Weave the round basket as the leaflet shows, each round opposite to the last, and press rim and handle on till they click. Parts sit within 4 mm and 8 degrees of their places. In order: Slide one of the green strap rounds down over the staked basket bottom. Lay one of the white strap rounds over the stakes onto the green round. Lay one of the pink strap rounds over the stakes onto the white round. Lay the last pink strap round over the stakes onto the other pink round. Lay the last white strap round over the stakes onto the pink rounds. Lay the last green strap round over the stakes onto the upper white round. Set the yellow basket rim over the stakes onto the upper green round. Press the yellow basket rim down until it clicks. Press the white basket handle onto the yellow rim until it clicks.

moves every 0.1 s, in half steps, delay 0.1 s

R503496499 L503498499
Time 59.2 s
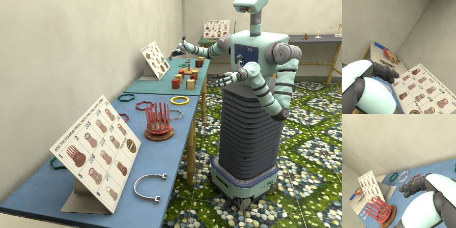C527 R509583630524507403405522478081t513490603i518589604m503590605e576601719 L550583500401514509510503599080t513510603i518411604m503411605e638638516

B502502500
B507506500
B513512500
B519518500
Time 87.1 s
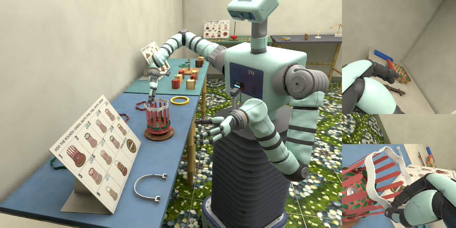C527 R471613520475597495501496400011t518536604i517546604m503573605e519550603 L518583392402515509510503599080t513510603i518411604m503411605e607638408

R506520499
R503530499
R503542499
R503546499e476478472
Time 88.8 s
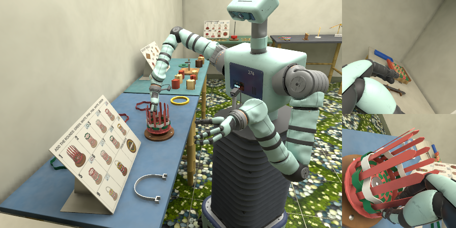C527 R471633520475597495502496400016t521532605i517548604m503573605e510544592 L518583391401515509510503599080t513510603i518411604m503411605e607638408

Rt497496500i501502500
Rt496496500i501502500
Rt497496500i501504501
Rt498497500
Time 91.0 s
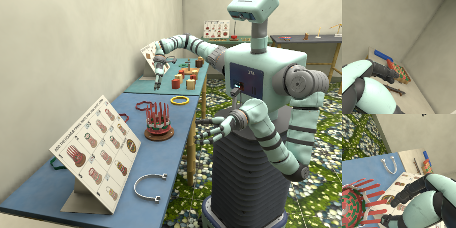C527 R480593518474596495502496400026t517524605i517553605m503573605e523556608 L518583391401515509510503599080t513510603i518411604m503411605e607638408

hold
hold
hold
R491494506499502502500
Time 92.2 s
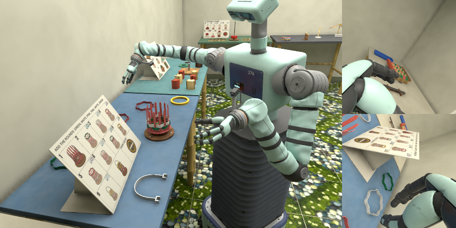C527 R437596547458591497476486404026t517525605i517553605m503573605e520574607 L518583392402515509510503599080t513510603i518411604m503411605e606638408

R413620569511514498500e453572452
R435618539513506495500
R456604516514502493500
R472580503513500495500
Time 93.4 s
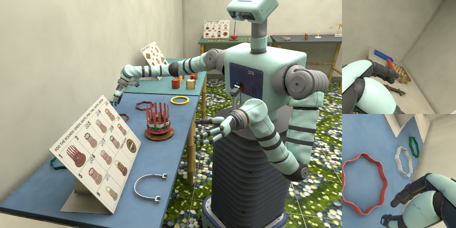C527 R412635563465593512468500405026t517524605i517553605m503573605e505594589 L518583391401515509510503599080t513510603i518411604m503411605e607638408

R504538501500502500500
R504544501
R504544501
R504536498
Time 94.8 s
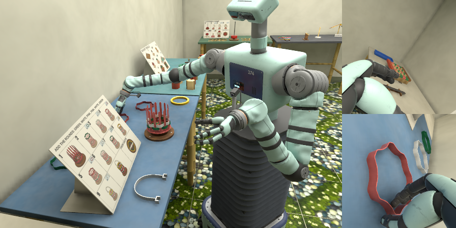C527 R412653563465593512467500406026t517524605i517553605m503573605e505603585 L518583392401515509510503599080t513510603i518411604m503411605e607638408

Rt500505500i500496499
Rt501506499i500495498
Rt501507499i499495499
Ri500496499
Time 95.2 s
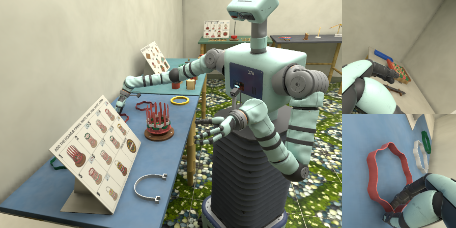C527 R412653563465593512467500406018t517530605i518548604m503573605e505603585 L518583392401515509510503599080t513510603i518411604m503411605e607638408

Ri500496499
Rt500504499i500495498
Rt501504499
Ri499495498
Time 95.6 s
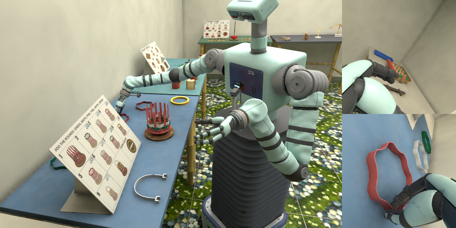C527 R412653563465593512467500406013t518534604i518546604m503573605e505603585 L518583392401515509510503599080t513510603i518411604m503411605e607638408

hold
Rt501503499
R503494499
R503484499
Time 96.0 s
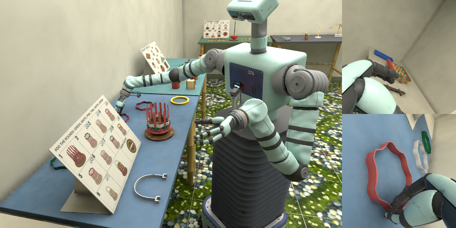C527 R412653563465593512467500406012t518534604i518545604m503573605e505603585 L518583392401515509510503599080t513510603i518411604m503411605e607638408

R504470498
R511444491500498500500e505472525
R520420485500492500500
R529410479500488500500
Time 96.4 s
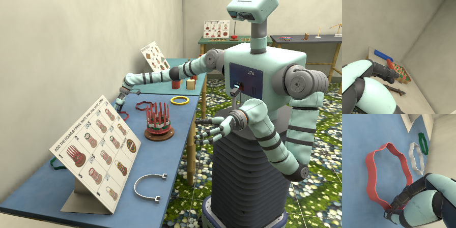C527 R413646563465593513467500406013t518534604i518545604m503573605e506599588 L518583392402515509510503599080t513510603i518411604m503411605e607638408

R535408470500486500500
R541412465500482500500
R545414462498480499500
R547418459498478499500
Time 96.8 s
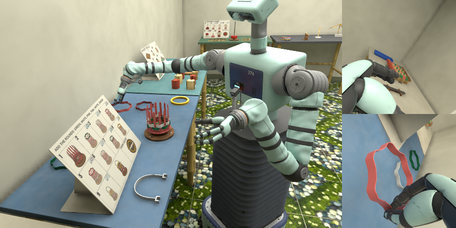C527 R420627556463592510478501403013t518534604i518545604m503573605e509590596 L518583392401515509510503599080t513510603i518411604m503411605e606638408

R551422457498476499500
R556426453498476499500
R558430450498476499500
R560436446498474499500
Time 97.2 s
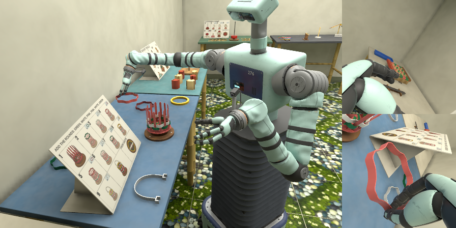C527 R431611547462592503494501400013t518534604i518545604m503573605e511581600 L518583392401515509510503599080t513510603i518411604m503411605e606638408

R564442444498472499500
R567450444498472499500
R569460440498472499500
R571472437498472499500
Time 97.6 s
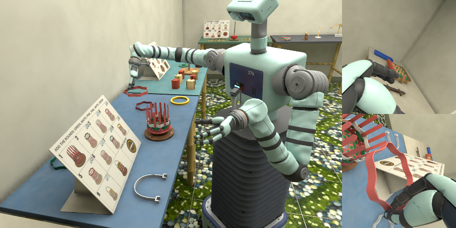C527 R444599535462593495514501401013t518534604i518545604m503573605e512574601 L518583391401515509510503599080t513510603i518411604m503411605e606638408

R574488437498472499500
R569508440498476499500
R559524448498480499500
R545530462498486499500
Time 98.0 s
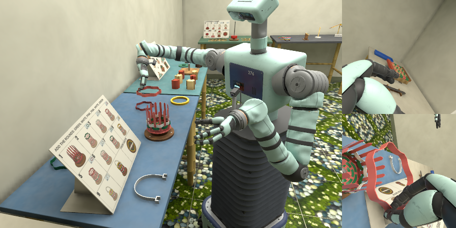C527 R460597521464593488533501406013t518534604i518545604m503573605e511573601 L518583391401515509510503599080t513510603i518411604m503411605e606638408

R531526475498492499500
R516514487
hold
R503498499
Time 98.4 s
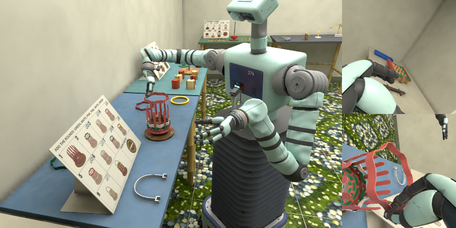C527 R466603515465593485540500408013t518534604i518545604m503573605e510577600 L518583392401515509510503599080t513510603i518411604m503411605e606638408

hold
R503498499
R503510499501500498500
R503524499502500497500
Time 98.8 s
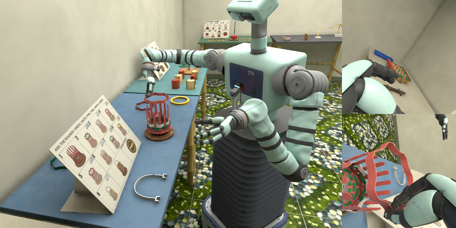C527 R466603515466593485540500408013t518534604i518545604m503573605e510577600 L518583392401515509510503599080t513510603i518411604m503411605e606638408

R503530499504500498500
R504532501504500498500
R504526501
R503520499
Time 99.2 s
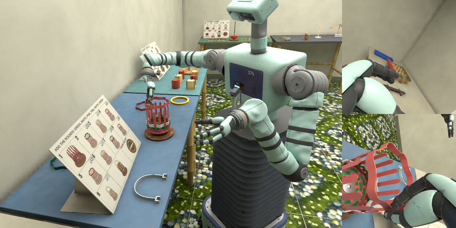C527 R467610515468594487540501408013t518534604i518545604m503573605e510580599 L518583391402515509510503599080t513510603i518411604m503411605e606638408

R503516499
R503518499
R503528499
R503538499
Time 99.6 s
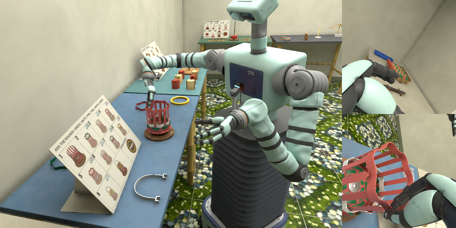C527 R466615515468594488540501408013t518534604i518545604m503573605e511584599 L518583392401515509510503599080t513510603i518411604m503411605e606638408

R503544499
R504544501
R504538501
R503532499
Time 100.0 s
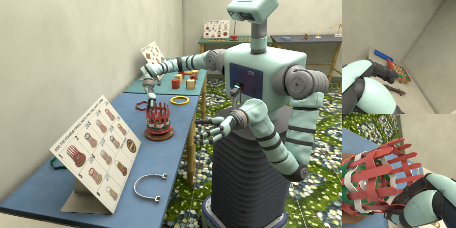C527 R466624515468594488540501408013t518534605i518545604m503573605e512590599 L518583391402515509510503599080t513510603i518411604m503411605e606638408

R503520499
R503508499
R503502499
hold
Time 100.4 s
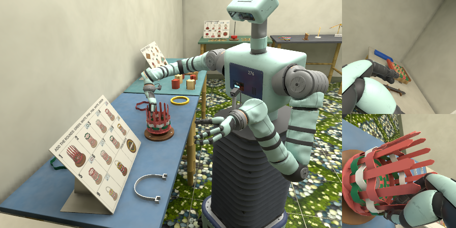C527 R466631515468594488540501408013t518534605i518544604m503573605e513593598 L518583392401515509510503599080t513510603i518411604m503411605e606638408

hold
Rt502496500i500502500
Rt504497500i499502500
Rt505497500i499502500
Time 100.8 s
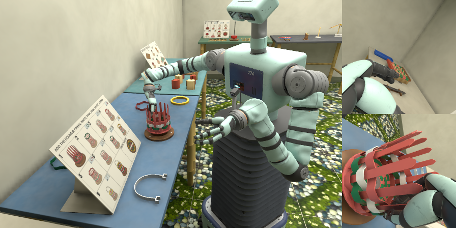C527 R467631515468594488540502408015t518532605i517545604m503573605e513594598 L518583391401515509510503599080t513510603i518411604m503411605e606638408

Rt505496500i500502500
Rt503496500i500502500
Rt501496500i500502500
Rt497495500i500502500
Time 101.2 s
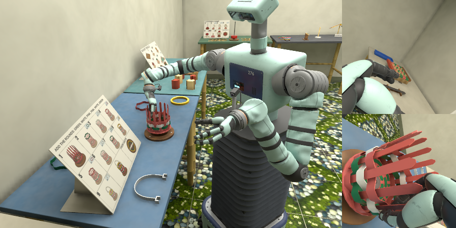C527 R467631515468594488540501408020t523527605i517548604m503573605e513594598 L518583392401515509510503599080t513510603i518411604m503411605e606638408

Rt495496500i501504501
Rt495498500i501505501
Rt497500500
Ri500502501
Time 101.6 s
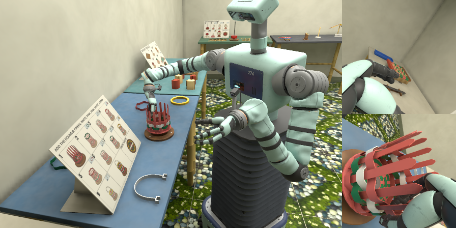C527 R467631515468594488540501408027t518523605i518552604m503573605e513594598 L518583391401515509510503599080t513510603i518411604m503411605e606638408

hold
R503494499
R503480499
R503462499
R503448499
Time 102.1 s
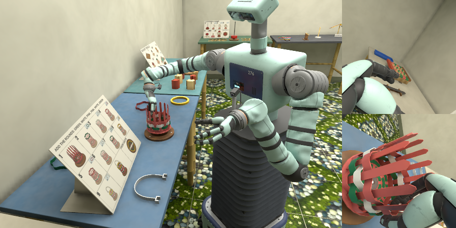C527 R467629515468594488540502408027t518524605i518553605m503573605e513593598 L518583392401515509510503599080t513510603i518411604m503411605e606638408

R503438499
R503434499
R501434503t500501500
R498436521500506500500
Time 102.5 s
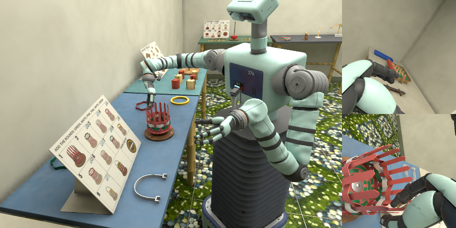C527 R467616515468594488540502408027t518524605i518553605m503573605e511584599 L518583391401515509510503599080t513510603i518411604m503411605e606638408

R495446543500514500500
R492468569499524502500e544488532
R488494589501528503500e559516537
R487514595501530503500e559534530
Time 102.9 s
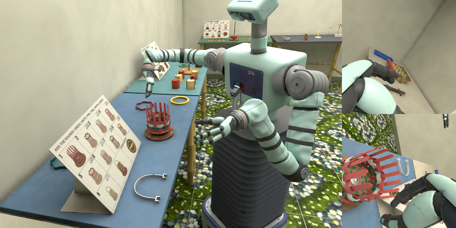C527 R464607527466593491527501404026t518525605i518553605m503573605e516577605 L518583391401514509510503599080t513510603i518411604m503411605e606638408

R485526594501530503500e558538525
R485532591501530503500e556534521
R486536589503530502500e552534516
R486536589503528502500e548534511
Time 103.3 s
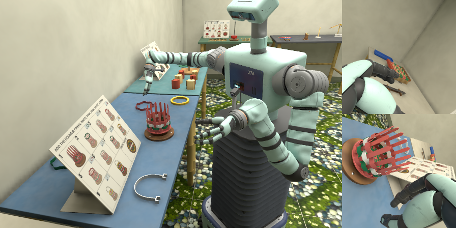C527 R460613548463593499505501400026t518525605i518553605m503573605e530585611 L518583392402515509510503599080t513510603i518411604m503411605e606638408

R487538590501528503500e544532506
R488540589501528503500e542536502
R488540589502526501500
R486540589503526502500
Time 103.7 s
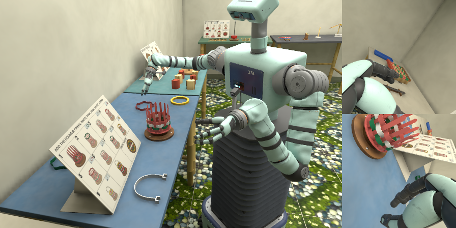C527 R456621568462592506484500401026t518525605i518553605m503573605e540593613 L518583392401515509510503599080t513510603i518411604m503411605e607638408

R486538589502526504500
R487536590501524503500
R487534590502524501500
R488530586502522501500
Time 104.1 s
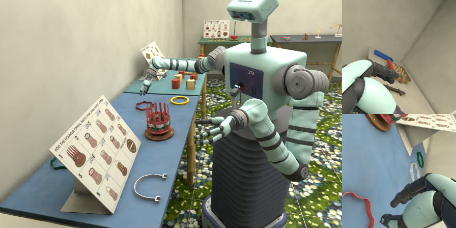C527 R453629586462592512468500405026t518525605i518553605m503573605e545598612 L518583391402515509510503599080t513510603i518411604m503411605e607638408

R488524579502518501500
R491514564503514502500
R495506547503508502500
R498500525502504501500
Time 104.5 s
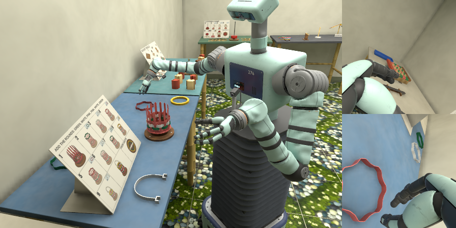C527 R449635604464591518455500411026t518525605i518553605m503573605e545600611 L518583392402515509510503599080t513510603i518411604m503411605e607638408

hold
R503498499
hold
hold
hold
